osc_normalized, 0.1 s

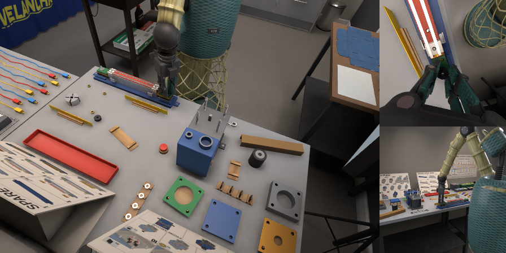R 552 -280 69, 0 1 -100, -36 93 1, 22. Base. Camera 1212 -364 668, -60 18 -78, 19 98 8

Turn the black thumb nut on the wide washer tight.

[0.001, 0.002, -0.002, 0.010, 0.005, -0.126, 1.00, 0.000, 0.000, 0.000]
